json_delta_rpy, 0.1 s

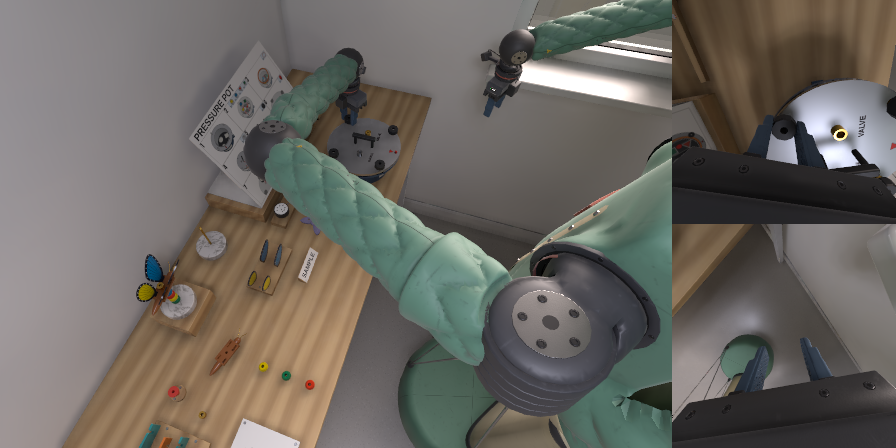R 587 -445 177, 0 1 -100, 13 -99 -1, 45. L 882 -112 120, 0 0 -100, -99 -16 0, 30. Base. Camera 126 475 1073, 42 -28 -86, -61 -79 -4

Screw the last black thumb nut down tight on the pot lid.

{"left": {"rotation": {"roll": 0.0, "pitch": 0.0, "yaw": -11.6}, "grip": 0.00}}
